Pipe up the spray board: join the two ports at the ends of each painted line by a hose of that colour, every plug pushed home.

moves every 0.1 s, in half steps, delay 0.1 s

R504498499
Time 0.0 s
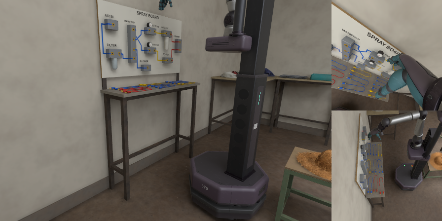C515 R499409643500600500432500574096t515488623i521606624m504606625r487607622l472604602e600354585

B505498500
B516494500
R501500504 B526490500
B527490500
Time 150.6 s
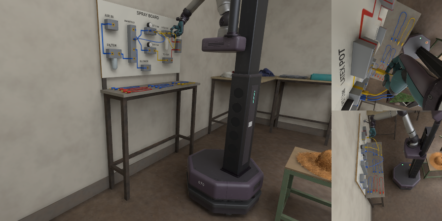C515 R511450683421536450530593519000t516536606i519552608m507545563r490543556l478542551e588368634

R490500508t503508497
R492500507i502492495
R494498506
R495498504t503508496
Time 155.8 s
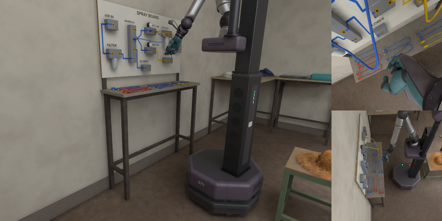C515 R500491604449564442481557580009t517530606i517565608m506543574r490540566l479540559e578365624

R400590424530470509500
R398592431530472509500
R394592439529472509500
R392592444529472509500
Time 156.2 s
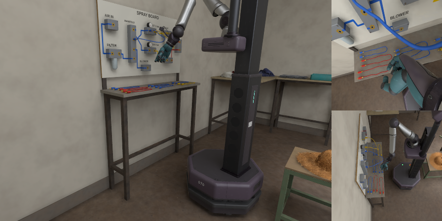C515 R486503593455570445467544583009t517530606i517565608m506543574r490540566l479540559e553380628

R388592452530472509500
R386592459530470509500
R383590466530470509500
R381590475530470509500
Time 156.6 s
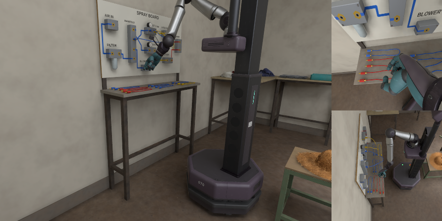C515 R466520584461577450450528582009t517530606i517565608m506543574r490540566l479540559e534396621

R378590485530472509500
R379588493530472509500
R387582503528472507500
R398574512528472507500
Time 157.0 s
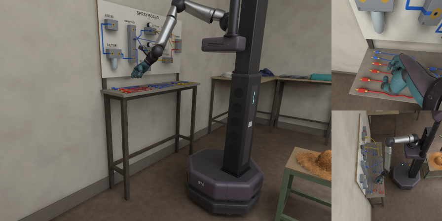C515 R447535582465583457436513576009t517530606i517565608m506543574r490540566l479540559e522412611

R417560518523476507500
R439546519519482506500
R462528517
hold
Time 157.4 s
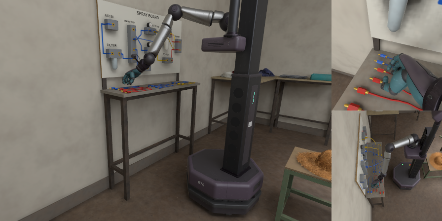C515 R435545584468587463428503569009t517530606i517565608m506543574r490540566l479540559e517426605

R494504506503498501500
hold
hold
hold
hold
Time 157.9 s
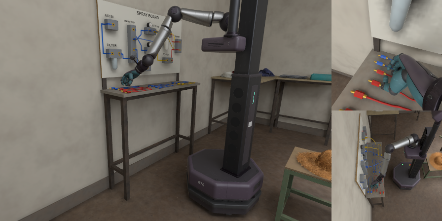C515 R432547585468588464426500567009t517530606i517565608m506543574r490540566l479540559e516429604

hold
R503496501
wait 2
R504516494500502500500
R507534489
R505538490
R501528497501502502500
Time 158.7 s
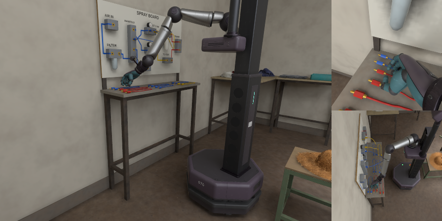C515 R432547585468588464426500568009t517530606i517565608m506543574r490540566l479540559e516430603

R495514504
R492510509
R491506510
R491506511500500500500
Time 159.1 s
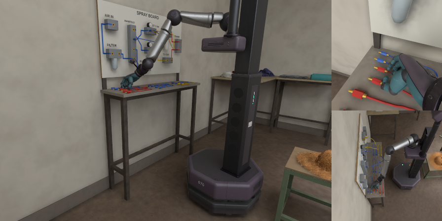C515 R432552584467588465427500568009t517530606i517565608m506543574r490540566l479540559e515434603

R492506509
R496506506
R499506503
R500508500
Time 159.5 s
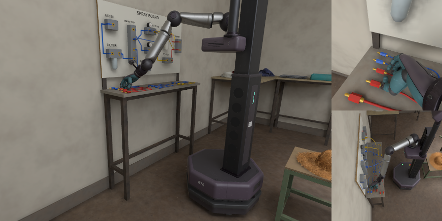C515 R430553586467588465427500568010t518529606i517565608m506543574r490540566l479540559e515436603

R504508499
hold
hold
Rt499501500
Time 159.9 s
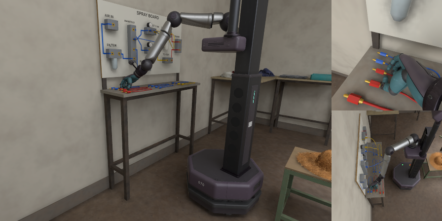C515 R430554586467588465427500568010t518529606i518565608m506543574r490540566l479540559e515437603

hold
hold
R503506497t499505500i500495500
hold
Ri501495500
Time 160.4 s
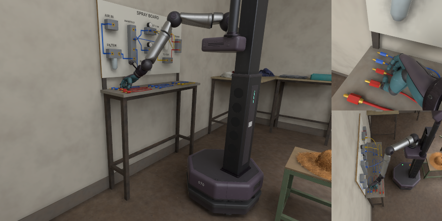C515 R430554586467587465427500568009t518529606i518564608m506543574r490540566l479540559e515437603

Rt499499500i501494500
Ri501494499
Ri500494499
Ri500494499
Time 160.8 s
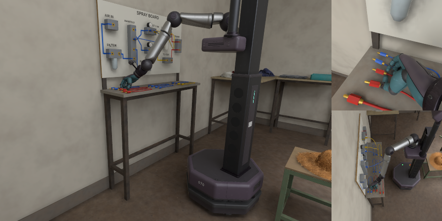C515 R430554586467587465427500568006t518530607i518559609m506543574r490540566l479540559e515437603

Ri500494500
Ri501494499
Ri501494499
Ri501494498
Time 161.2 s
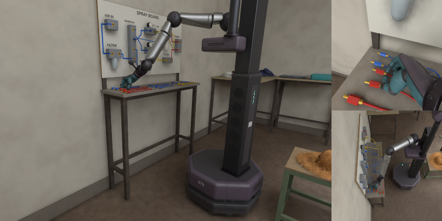C515 R430554586467588465427500568004t518529607i519555609m506543574r490540566l479540559e515437603

Ri501495498
Rt499503499i500498498
Rt500506498i501496497m500501499r500500498l500500499
Rt500507497i501495497m500500497r500500497l500500497
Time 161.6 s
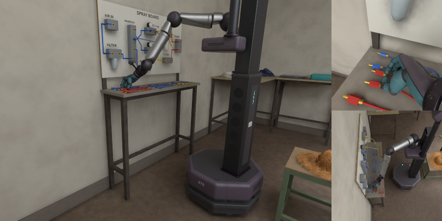C515 R430554586467588465427500568001t518530606i520550607m506543574r490540566l479540559e515437603

Rt500504498i501496498
R504502499t499504498i500495497m500500497r500500497l500500498
R504494499t499505498i501494497m500500497l500501498
R504486499t499505497i501493496r500501497l500501498
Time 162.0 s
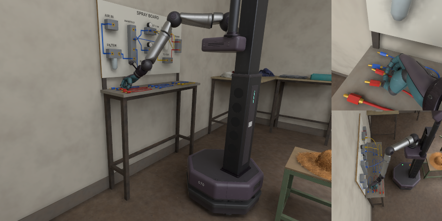C515 R430554586467588465427500568000t519534606i519551608m506543570r490540563l479540556e515437603

R504474499t499506497i501492496m500500497l500501498
R504464499t500507496i500491494r500501498l500500498
R504456499t500505497i498493496m501500497r499501498l500501498
R504460501r499501498l500501498
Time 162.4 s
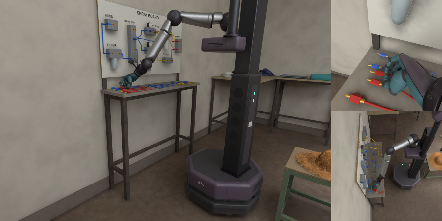C515 R430551586467588465427500568000t517534607i521550608m506543567r490541560l478541554e515434603

Rm500501498r500501498
hold
R502494499r500501499
hold
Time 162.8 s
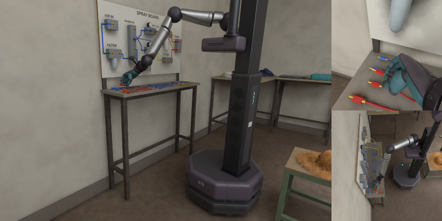C515 R430547586467588465427500568000t517534607i519550608m506544564r490542557l478542552e516429603

hold
hold
R515480499493504498500
R528460497487508494500
R546434497477512489500
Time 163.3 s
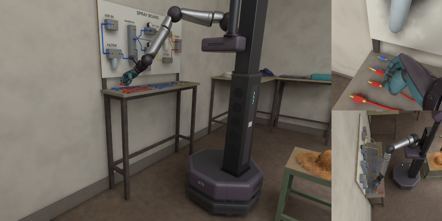C515 R431546586467587464428501569000t517534607i519550608m506544564r490543557l478542552e516429603

R559414494469516483500
R570394495464520481500
R576378495461522479500t501506497m500500499
R575368497464522481500t501507496i501492495r500500499
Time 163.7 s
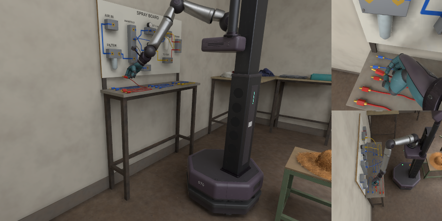C515 R440532584470583453435518573000t517534607i519550608m506544564r490543557l478542552e520415606

R572362501464522481500i502491495l500500499
R562362502466522482500t501509495i501490493m500501499
R553360505467524484500t502510494i501489492
R541354507468524486500t502511494
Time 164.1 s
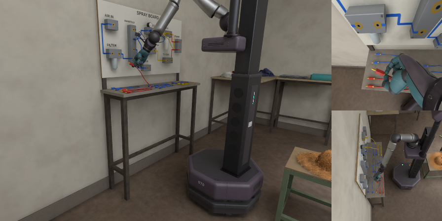C515 R450512584473576442447538575000t517534607i520550608m506545563r490543556l478542551e530392598

R536346511470524485500
R530344515469524483500
R527342518469526483500
R524344519471526483500
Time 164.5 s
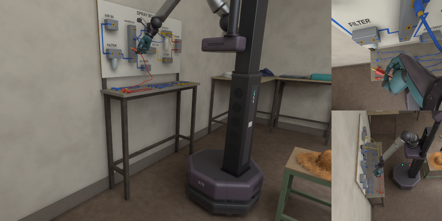C515 R455488585470568433460555574000t517534607i520550608m506545563r490543556l478542551e542378578

R522344520471526484500
R525344523474524486500
R528344526475524488500
R537352540475526488500
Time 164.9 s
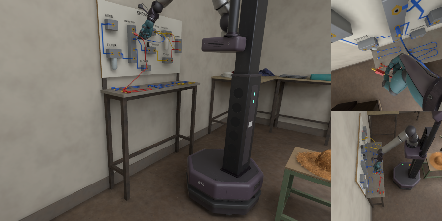C515 R458464588465560428475568569000t517534607i520550608m506545563r490543556l478542551e553369575

R548362553475526488500e565464516
R563382572475526489500e560468522
R577402588478524491500
R588430601478524491500
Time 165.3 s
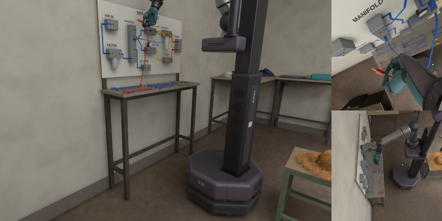C515 R465443597458553426489578562000t517534607i520550608m506545563r490543556l478542551e564363578

R595454611478524493500
R599474616478524493500
R602488617479524495500t502509496i502491494
R602494617479526495500t501506497i501494496
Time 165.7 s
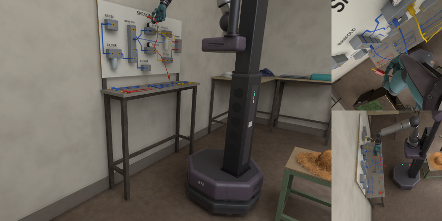C515 R479436614450546426500585553000t517534607i520550608m506545563r490543556l478542551e572359583

R602498619482526496500t501505497e504498530
R602498617482526496500e496502531
R602498619482524498500m500499501e486504534
R602498619483524500500l501500501e482508540
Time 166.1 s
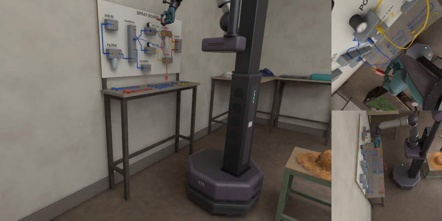C515 R494435633441540429509590543000t517534607i520550608m506545563r490543556l478542551e574359589

R604500619483524500500e476512548
R604500619484524501500e473516556
R602498619484524503500e469518564
R600502620484524503500e467524575
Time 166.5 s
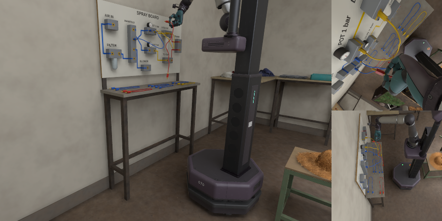C515 R507435650434534434514593534000t517534607i520550608m506544563r490543556l478542551e571360595

R597506621485524505500e466532586
R585518625485524505500e463542602
R572530630486524507500e463554614
R546546622486522509500
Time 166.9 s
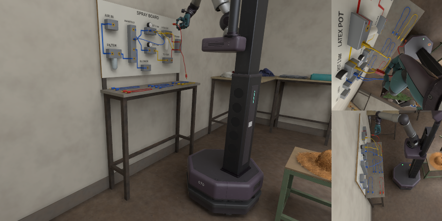C515 R521436669425527440516596524000t517534607i520550608m506544563r490543556l478542552e565365608

R517560606486522509500
R494562580488518508500
R480556558492516507500
R480540534t501506497
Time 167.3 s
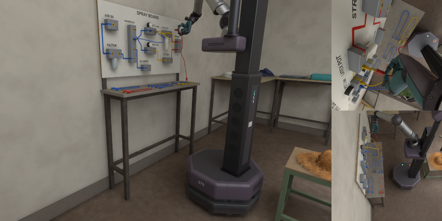C515 R525445688417519448514598514000t517534607i520550608m506544563r490543556l478542552e560374625

Rt501505497
R496508506499504503500
hold
hold
